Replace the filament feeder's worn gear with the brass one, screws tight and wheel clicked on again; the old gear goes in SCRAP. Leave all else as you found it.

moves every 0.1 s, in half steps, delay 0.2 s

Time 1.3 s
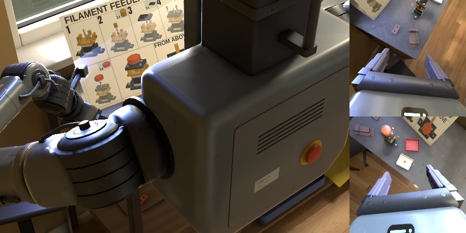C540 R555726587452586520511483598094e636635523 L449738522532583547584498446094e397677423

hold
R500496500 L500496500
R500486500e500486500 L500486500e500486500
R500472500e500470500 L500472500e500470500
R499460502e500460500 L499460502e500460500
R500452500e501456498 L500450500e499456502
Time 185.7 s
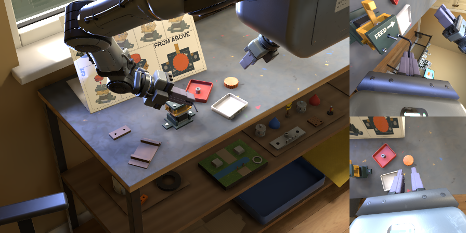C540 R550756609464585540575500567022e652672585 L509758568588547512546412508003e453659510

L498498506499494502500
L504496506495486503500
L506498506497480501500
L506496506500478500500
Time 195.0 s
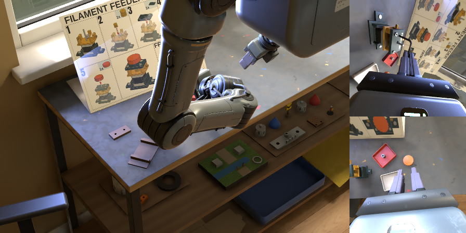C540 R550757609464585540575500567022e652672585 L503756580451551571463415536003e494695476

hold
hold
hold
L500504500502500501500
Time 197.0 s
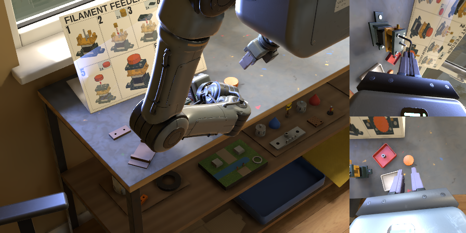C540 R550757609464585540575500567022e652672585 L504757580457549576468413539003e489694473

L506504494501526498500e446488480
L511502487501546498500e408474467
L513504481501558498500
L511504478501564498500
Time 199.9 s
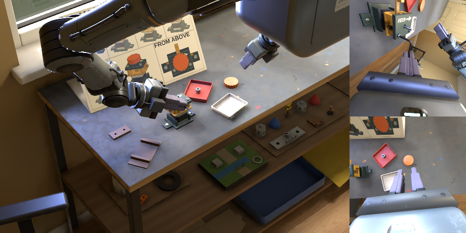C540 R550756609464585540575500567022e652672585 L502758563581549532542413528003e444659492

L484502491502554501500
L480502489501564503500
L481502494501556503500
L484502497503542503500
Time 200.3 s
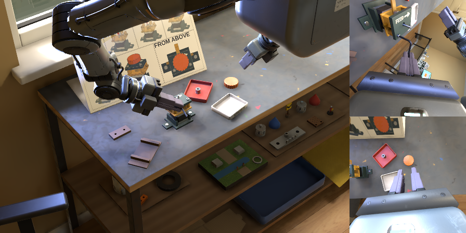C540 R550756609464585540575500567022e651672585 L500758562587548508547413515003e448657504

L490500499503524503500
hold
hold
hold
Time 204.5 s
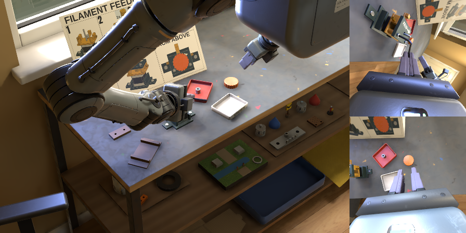C540 R550757609464585540575500567022e652672585 L507757570540550577511414550003e449671469

hold
L499500496500510500500
L498500493500520500500
L497500489500532500500
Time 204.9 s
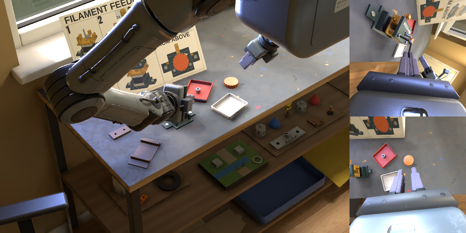C540 R550757609464585540575500567022e652672585 L507758570540550576511414550003e449671469

L496500486500540500500
L496500488500536500500
L495500490502526501500
L495500490501516503500
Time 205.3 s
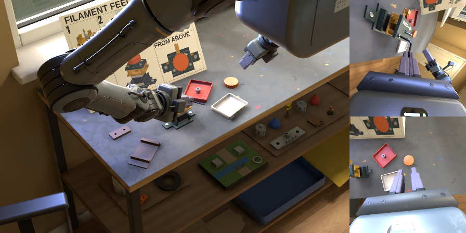C540 R550756609464585540575500567022e652672585 L506758568557550566522414547003e446667474

hold
hold
L495502490503516505500
L492502485503530505500
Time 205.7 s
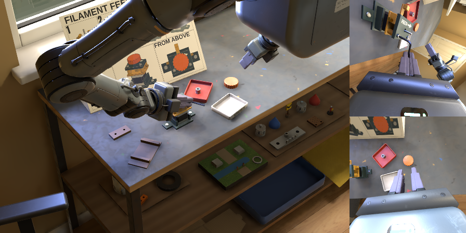C540 R550756610464585540575500567022e652672585 L506758567564549559525414544003e445665477

L491502484501534504500
L491502484501532504500
L491502489
L491502489501508504500
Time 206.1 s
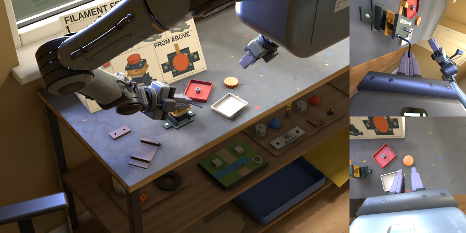C540 R550756610464585540575500567022e652672585 L505758566572549549531414540004e444663483

hold
L492502491
L494502492501500504500
L498500499496488499500
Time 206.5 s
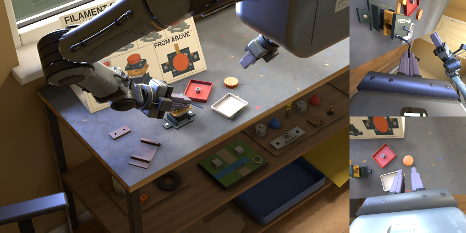C540 R550756610464585540575500567022e652672585 L505757566576548542535414537004e444662486

L503500505492476493500
L505500510494474494500
L503498509499476497500
L503488505500486500500
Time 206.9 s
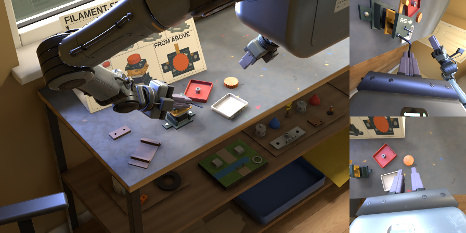C540 R550757609464585539575500567022e652672585 L505757566574548548528414542003e445663483

L499478502
L496468499500500506500
L492466493503504518500e473462491
L482484484502510545500
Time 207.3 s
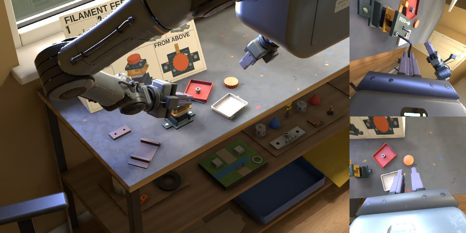C540 R550757609464585539575500567022e652672585 L506755567568548555523414546003e444664478

L470508475499516571500
L463518466497524585500
R500500500500500500540 L460520463491532590500
R496506505502500501540 L456518462483538589500
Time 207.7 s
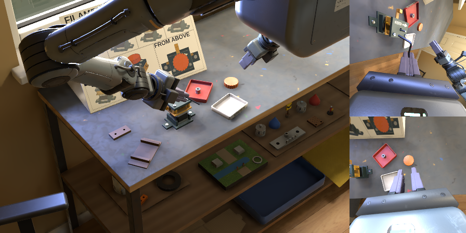C540 R550757609464585540575500567022e651672585 L502752564553568551553426543003e438655478

R491514514502500501540 L456516462475540587500e511478594
R482526523502500501540 L454514460466542583500
R472534533501500503540 L454510461459544579500
R468542538 L454510461450544574500
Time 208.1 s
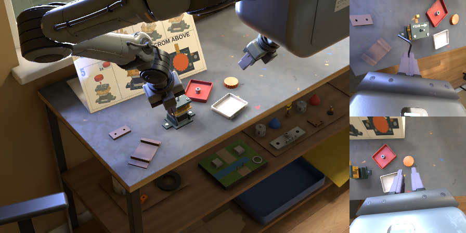C540 R549758610464584540575500567027e650673585 L492756555509594533595482526003e437648490

R468544540502500501500 L458512461446540566500
R475536532502500501500 L463532465450532555500e618536609
R480526521 L468556468458524543500e615538580
R489516513 L480566479475512525500e581542535
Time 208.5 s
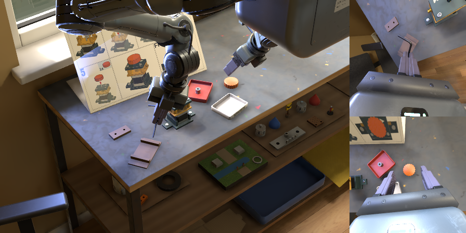C540 R542767619463583541575500567067e641678585 L482758546463593505592537489003e452652516

R493508508 L490566486e544544496
R497506503 L494550492e518532485
R497502503 L499530496
R499500502502500501500 L501514498
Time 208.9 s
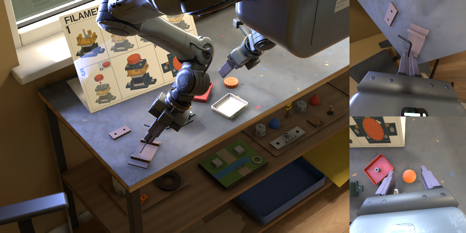C540 R539771622463583541575500567067e636680585 L477771542444583492580551470003e470661525

L501506498
L501504498
hold
hold
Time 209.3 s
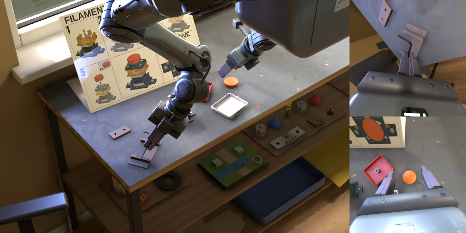C540 R539771623463583542575500567067e636680585 L477776541445583493581551470003e471663524

hold
L500506500496498501500
L500514500494496500500
L500520500492496499500
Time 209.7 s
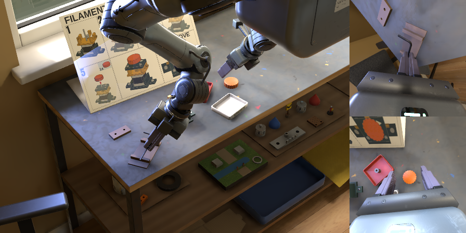C540 R539771623463583542575500567067e636680585 L477776541445583492581551470003e471663524

L501522498491496501500
L501518498494498500500
L500510500
L500506500
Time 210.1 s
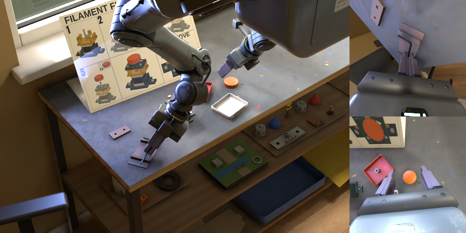C540 R539771623463583542575500567067e636680585 L477781541445582485582549470003e476666525

hold
hold
R500512500 L501504498503500499510
R500526500 L501504498503500499507
R500540500
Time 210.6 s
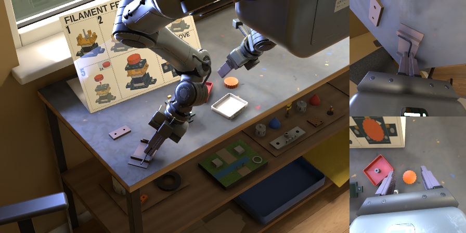C540 R539771623463583542575500567067e636680585 L477781541445582484581549469003e478667525

R500546500
R501536498 L500504500500500500500
R500520500500502500460 L500500500
R502510501500502500460 L508490503
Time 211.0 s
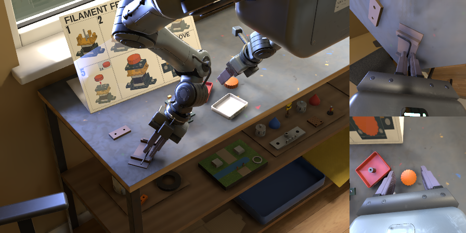C540 R539780623463583542575500567067e632683584 L477781541445582485582549470010e477667524

R500506500500500500460 L516476503
L521458507
R500500500500500500460 L523440508500500500540
L516426503503498499540e475454523
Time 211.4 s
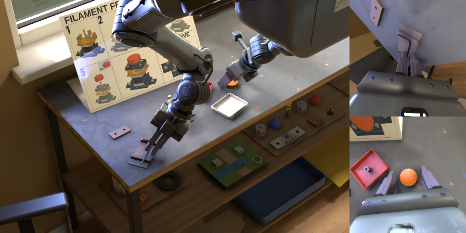C540 R539783623463583542575500566059e630684583 L479779541445582485582549470010e477666525

L502420494507494498540e467428535
L472432478518484497540e442418521
L445448456529476495540e410430480
L423454439537470491540e379436434
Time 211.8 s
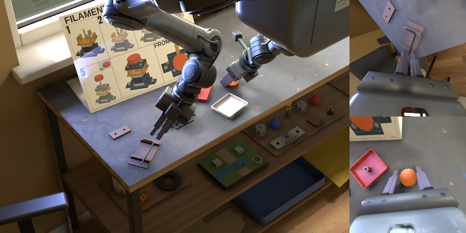C540 R539783623463583542575500566044e630683583 L482764542446583487583549472010e471656530

L416456434540466486540e368434397
L424460443539466485540e379444369
L438468452532472487540e403460356
L458478467522482491540e437476378
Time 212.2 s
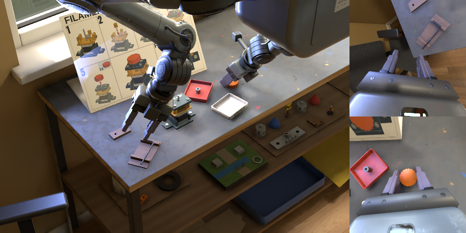C540 R539783623463583542575500566044e630684583 L467753530454589499588546504050e447641518

L475486481513488494536e465490410
L488494492e486498453
hold
hold
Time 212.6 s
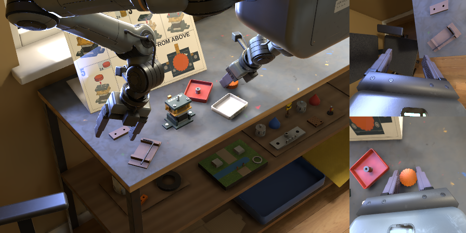C540 R539783622463583542575500566044e630684583 L457747522460591508589537526087e432635492

L500500500
hold
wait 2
R499486497
R495470496
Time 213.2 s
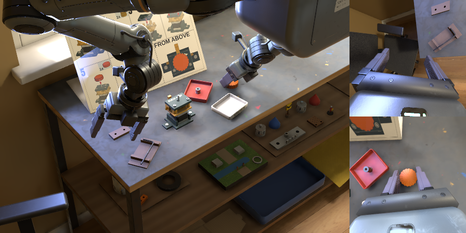C540 R539783623463583542575500566044e630684583 L457747522460591508589537527094e431635490

R490444492
R484420486e532486506
R475408475500496500500
R463412460498492499500
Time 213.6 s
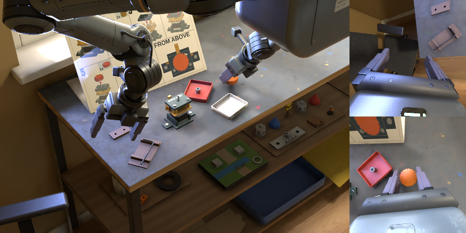C540 R537776621463583542575500566044e633682584 L457747522460591508589537527094e431635490

R441438442498486499500
R423466426500480500500
R411486413500476500500
R410494411500474500500e435526485 L500500500
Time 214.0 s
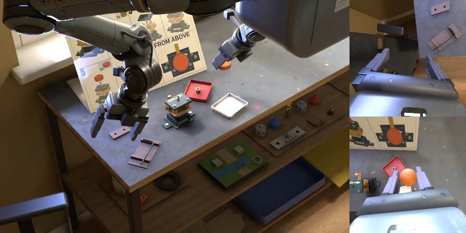C540 R529758613461583539571500571044e635680586 L457747522460591508589537527094e431635490

R411496411500474500500
R415498413499476502500
R429502428499482502500
R446506446500488500500
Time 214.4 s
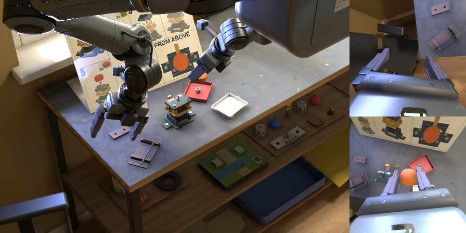C540 R509756593454583531556500583044e622685583 L457747522460591508589537527094e431635490

R467508466500494500500
R481506481
R492504491
R497504497
